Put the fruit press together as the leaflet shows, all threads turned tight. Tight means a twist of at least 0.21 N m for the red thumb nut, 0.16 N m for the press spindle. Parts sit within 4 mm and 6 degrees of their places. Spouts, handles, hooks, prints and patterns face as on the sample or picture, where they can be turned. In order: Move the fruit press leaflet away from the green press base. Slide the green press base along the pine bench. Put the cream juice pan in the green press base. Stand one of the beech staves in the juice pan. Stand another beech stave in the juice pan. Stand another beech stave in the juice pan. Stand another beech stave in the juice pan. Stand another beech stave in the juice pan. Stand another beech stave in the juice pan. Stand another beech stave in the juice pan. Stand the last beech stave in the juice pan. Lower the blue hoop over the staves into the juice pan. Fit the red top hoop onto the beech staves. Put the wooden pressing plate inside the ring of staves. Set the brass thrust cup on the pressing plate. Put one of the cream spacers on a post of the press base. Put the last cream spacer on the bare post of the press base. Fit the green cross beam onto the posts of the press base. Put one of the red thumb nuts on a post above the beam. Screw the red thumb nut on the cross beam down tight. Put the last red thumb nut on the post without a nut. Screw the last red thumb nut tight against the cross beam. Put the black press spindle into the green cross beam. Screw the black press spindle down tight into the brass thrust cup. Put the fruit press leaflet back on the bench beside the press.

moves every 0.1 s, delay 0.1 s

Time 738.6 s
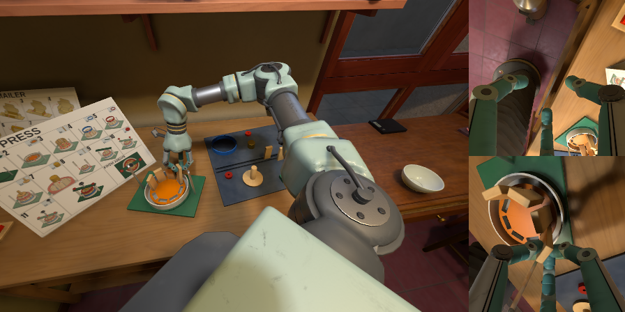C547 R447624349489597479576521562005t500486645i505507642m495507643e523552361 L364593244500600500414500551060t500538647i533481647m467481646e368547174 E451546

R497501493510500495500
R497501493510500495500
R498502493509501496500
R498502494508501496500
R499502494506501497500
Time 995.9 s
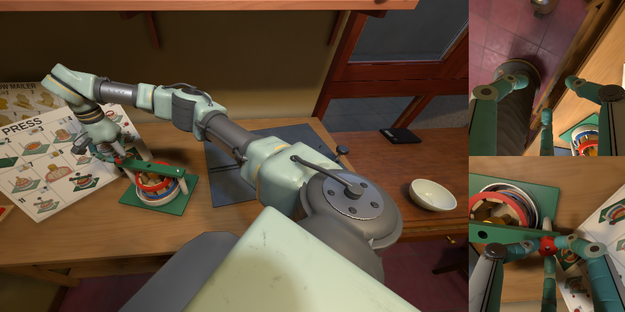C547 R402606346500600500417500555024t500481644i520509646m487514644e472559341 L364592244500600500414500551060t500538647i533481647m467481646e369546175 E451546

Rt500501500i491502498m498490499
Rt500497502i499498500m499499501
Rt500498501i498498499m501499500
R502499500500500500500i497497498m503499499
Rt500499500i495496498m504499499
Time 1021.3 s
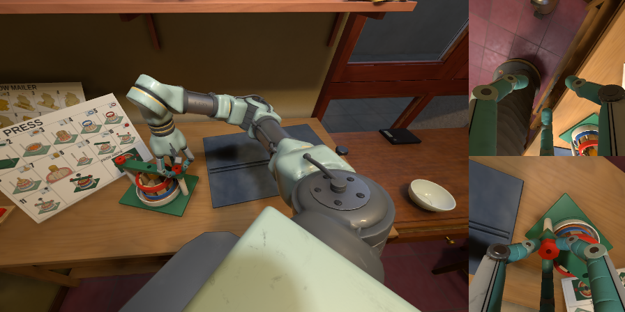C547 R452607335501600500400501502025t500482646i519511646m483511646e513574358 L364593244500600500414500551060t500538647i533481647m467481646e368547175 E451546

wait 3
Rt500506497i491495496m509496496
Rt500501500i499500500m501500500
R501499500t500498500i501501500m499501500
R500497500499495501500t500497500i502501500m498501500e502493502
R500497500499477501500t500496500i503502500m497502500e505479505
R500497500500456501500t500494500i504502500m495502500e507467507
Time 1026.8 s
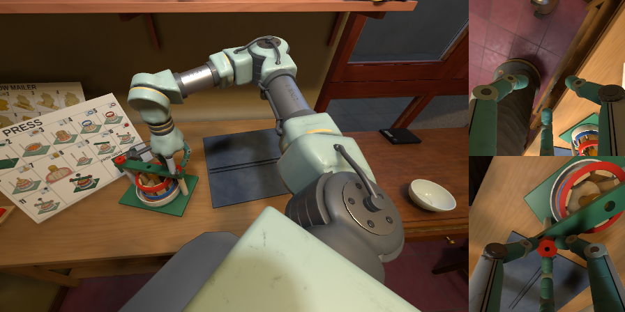C547 R452606335500600499486501599025t500479646i519510646m483510646e517538359 L364593244500600500414500551060t500538647i533481647m467481646e368547174 E451546

R501498500500570500500
R501499500500570499500
R501499500500570499500t500511495
R501499500500570499500
R501499500500570500500
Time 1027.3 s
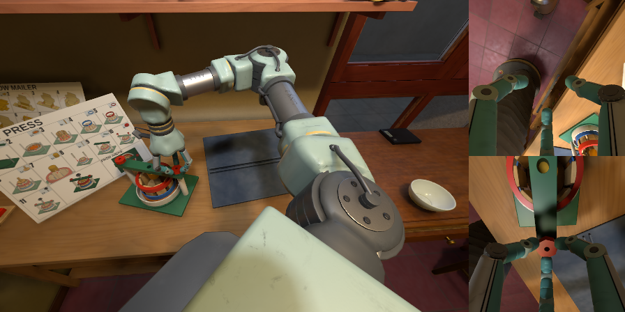C547 R452606335500600499577500564025t500479646i518510646m483509646e518543360 L364593244500600500414500551060t500538647i533481647m467481646e368547175 E451546

R501499501500570500500
R501499501501570500500
R502499501500570499500i486492493m515494493
R502499500500570499500
R502499500500570499500
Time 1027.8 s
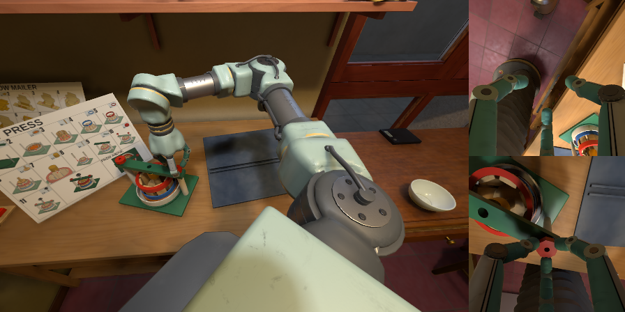C547 R452606335500600500595500468025t500479646i517511646m482509646e518548361 L364593244500600500414500551060t500538647i533481647m467481646e368547175 E451546

R502499500500570500500
R502499500500570500500
R503499500500570500500
R503499500500570499500
R503499500500570499500i487491493m516494492
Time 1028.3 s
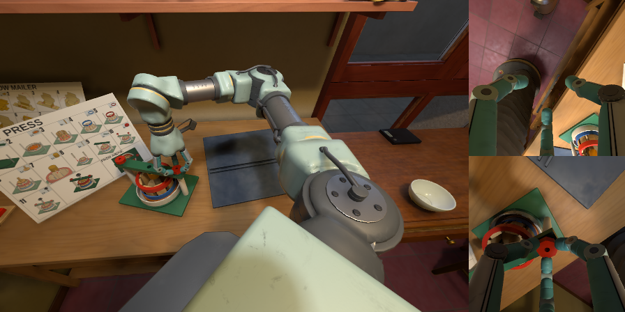C547 R451606335499600500522500402025t500480646i518511646m482510646e517555361 L364593244500600500414500551060t500538647i533481647m467481646e369547175 E451546

R503499500500570499500
R503499500500570500500
R503499499500569500500
R502499499499569500500
R502499499499569499500t500509496i485490492m516492492
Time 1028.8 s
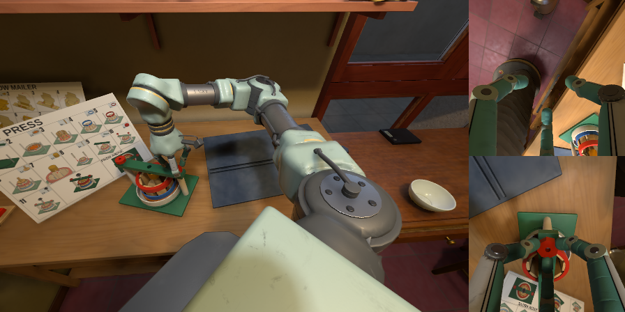C547 R452606335500600500429500430025t500480645i518511646m483511646e517561360 L364593244500600500414500551060t500538647i533481647m467481646e369547174 E451546

R502499499499570499500
R502499499500566499500
R502499499500547500500
R502499499500525500500
hold
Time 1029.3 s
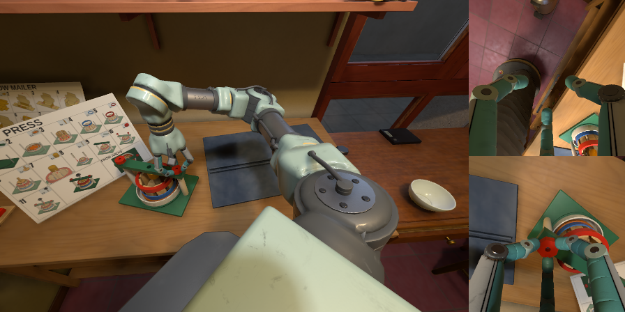C547 R452607335500600499402500518025t500480645i519511646m484511646e515568359 L364593244500600500414500551060t500538647i533481647m467481646e369547174 E451546

hold
hold
Rt500507497i488494495m511494495
R501499499500496500500t500502499i496498498m504498498
R501499499500478500500t500499500i501500500m499500500
R501499499500457500500t500498500i502501500m498501500
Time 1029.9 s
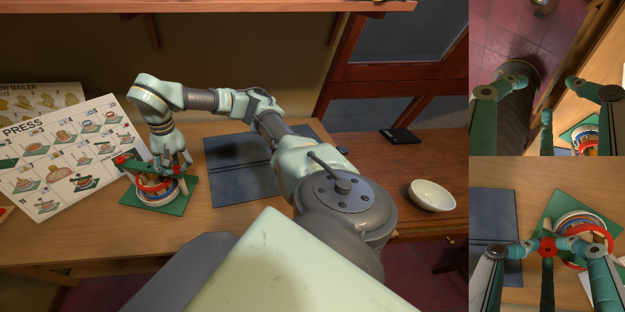C547 R452607335500600499403500524026t500480645i519511646m483511646e515569359 L364593244500600500414500551060t500538647i533481647m467481646e368547174 E451546

R501499499500440501500t500497500i503501500m498502500
R501498499500434501500t500496500i503501500m498502500
R501498499500432501500t500497500
R501498499500432501500
R501499499500432501500t500498500m497501500
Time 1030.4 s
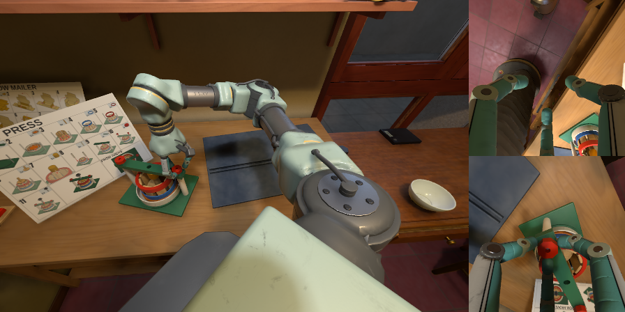C547 R452607335500600499414500449034t500475645i523513646m480513646e516563360 L364593244500600500414500551060t500538647i533481647m467481646e368547175 E451546

R501499500500433501500t500498501
R501499500501433500500
R501498500501433500500t500499501i501501500
R501498499500432501500t500499500m499500500
R501498499500432501500t500499500
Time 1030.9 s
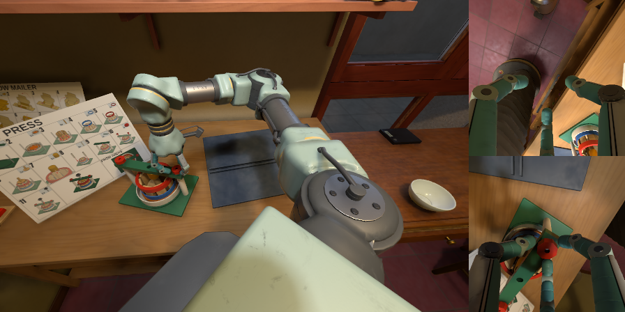C547 R452607335500600500495500400038t500473646i523513646m477514646e517555360 L364593244500600500414500551060t500538647i533481647m467481646e368547175 E451546

R501499499500432501500
R501499500500432500500
R501499500500432500500
R501499500500432500500
R501499499500433501500
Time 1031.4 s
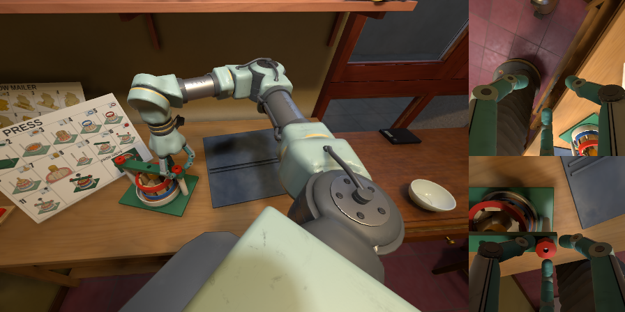C547 R452607335500600500581499441040t500472646i524514646m476514646e517549360 L364593244500600500414500551060t500538647i533481647m467481646e368547175 E451546

R501498499500433501500
R501498499500432501500
R501499499500432500500
R501499500500432500500
R501499500500433500500
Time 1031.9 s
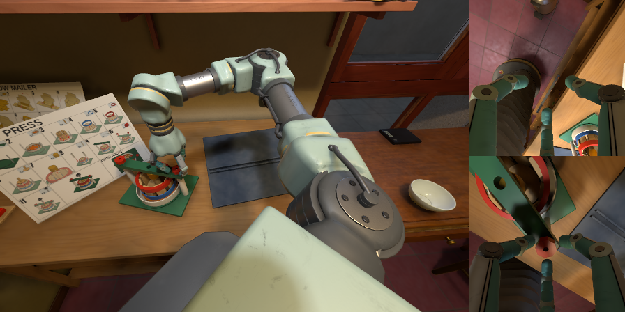C547 R452606335500600500594500535040t500472646i524514646m476514646e518544360 L364593244500600500414500551060t500538647i533481647m467481646e368547175 E451546

R501498500500432501500
R501499499500432501500
R501499499500432501500
R501499499500432500500
R501498499500432500500
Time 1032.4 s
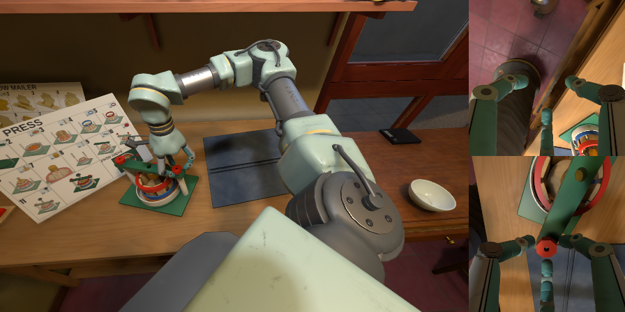C547 R452607335500600500522500597040t500472646i524514646m476514646e518539359 L364593244500600500414500551060t500538647i533481647m467481646e368547175 E451546

R501499499500432500500
R501498500500433501500
R501499500500436501500
R501499500500454500500
R501499499
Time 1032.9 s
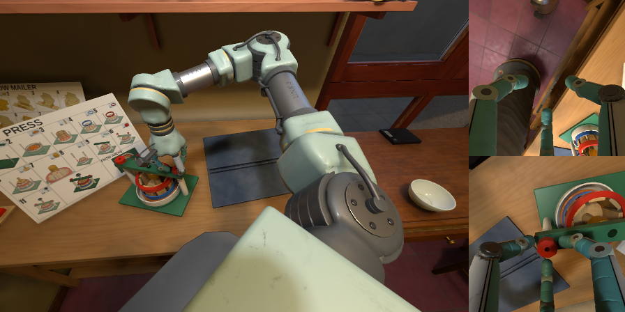C547 R452606335500600500432500573040t500472646i524514646m476514646e517535358 L364593244500600500414500551060t500538647i533481647m467481646e368547175 E451546

R501499499500492500500
hold
hold
Rt500504500i497498500m503498500
R501498500500501500500t500510500i491495500m509494500
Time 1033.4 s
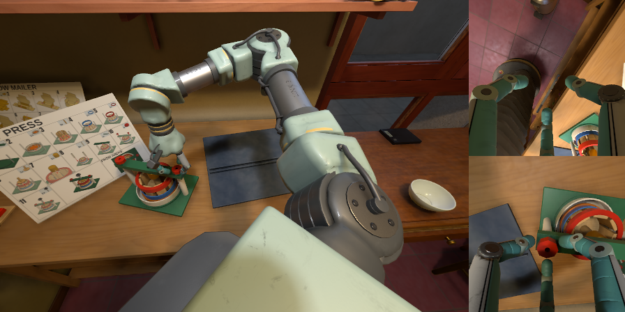C547 R452607335500600500417500556039t500472646i524514646m476514646e517534358 L364593244500600500414500551060t500538647i533481647m467481646e368547175 E451546

Rt500503499i496498499m504497499
R501498500500504500500t500502500i499499500m501499500
R501499499500523500500t500502499i497498499m503498499
R501499499500544500500t500508498i490494496m510494496
R501499499500561500500t500513495i484491493m516491493
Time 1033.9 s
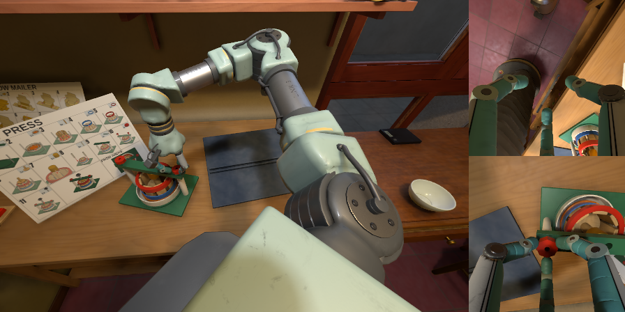C547 R452606335500600500426500567028t500478646i520511646m481511646e517534358 L364593244500600500414500551060t500538647i533481647m467481646e368547175 E451546

R501499499500567500500t500513495i484491492m516490492
R501499500500568500500
R501499500500569500500i484492492m515492492
R501499500500569500500
R501499500500569500500
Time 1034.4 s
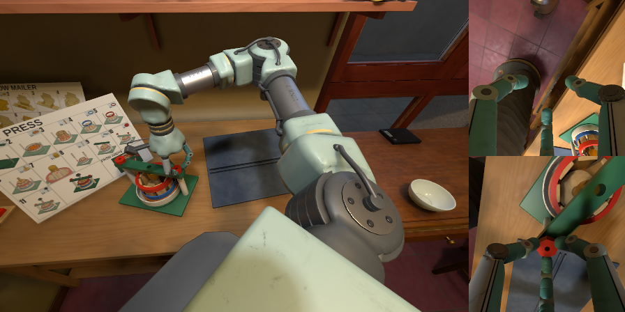C547 R452606335500600500513500599025t500480646i519510646m483510646e518538359 L364593244500600500414500551060t500538647i533481647m467481646e368547175 E451546

R501499500500569499500
R501500500500569499500
R501500501500569500500
R501499501500569500500
R501499501500569500500
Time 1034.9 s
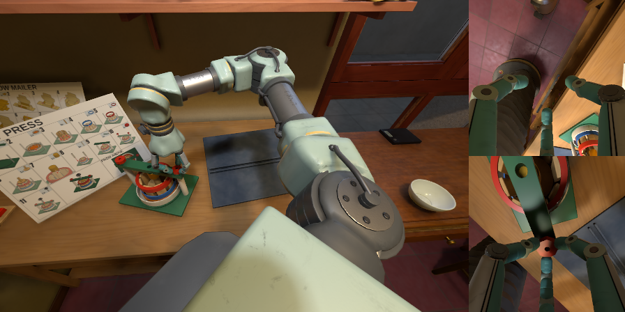C547 R452606335500600499590500543025t500480646i518510646m482510646e518543360 L364593244500600500414500551060t500538647i533481647m467481646e368547175 E451546

R502500501500569499500
R502500501500569499500
R502500501500569499500
R502499501500569500500
R503499501500569500500
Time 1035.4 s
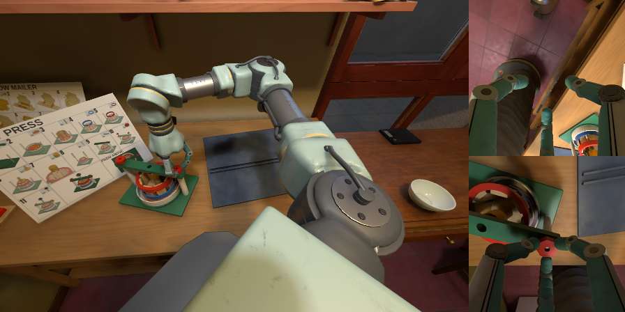C547 R451607335500600499585500447025t500480646i518511646m482510646e518548361 L364593244500600500414500551060t500538647i533481647m467481646e369547175 E451546

R503500500500569500500
R503500500500569499500
R503500500500569499500
R503500500500569499500
R503500500500569499500
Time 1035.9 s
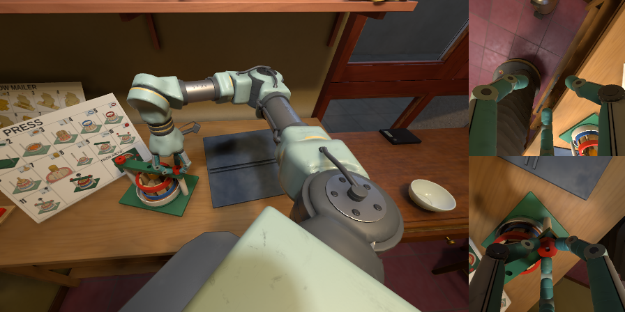C547 R452607335500600500500500400025t500480646i518511646m482510646e517554361 L364593244500600500414500551060t500538647i533481647m467481646e369547175 E451546

R503500499499569499500
R502500499499569500500i486490493m517492492
R502500499500569500500
R502500499500568499500
R502500499500568499500
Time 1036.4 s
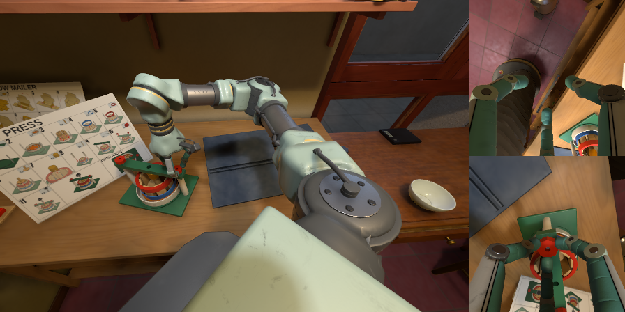C547 R452607335500600500416500446025t500481646i519511646m483511646e516561360 L364593244500600500414500551060t500538647i533481647m467481646e368547174 E451546

R502500499500569500500
R502500499500565500500e494521496
R502500499500547500500i484491492m515492492
hold
hold
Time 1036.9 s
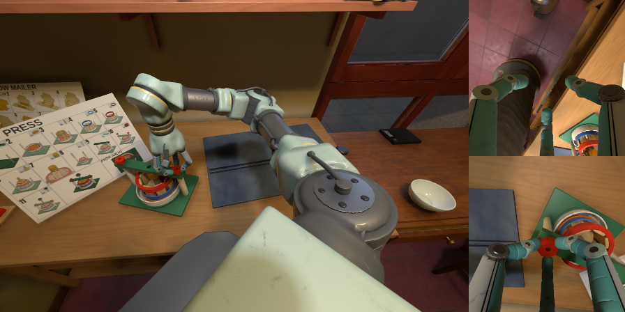C547 R452607335500600500405500531025t500481646i519511646m483511646e515569359 L364593244500600500414500551060t500538647i533481647m467481646e368547175 E451546

R501499499500501500500
hold
Rt500508496i487494494m511493494
Rt500503499i496498499m504498499
R501500499500496500500t500499500i501500500m499500500
R501500499500478500500t500498500i502501500m498501500
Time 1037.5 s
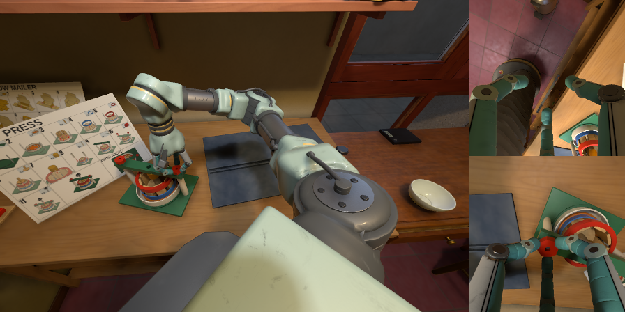C547 R452607335500600500406500534026t500480646i519511646m483511646e514569359 L364593244500600500414500551060t500538647i533481647m467481646e368547175 E451546

R501500499500456500500t500497500i503501500m498502500
R501499500500440500500t500496500i503502500m497502500
R501498500500434501500t500495500i504502500m496503500
R501498500500433501500t500496500i502502500m496501500
R501498499500432501500t500497500i501501500
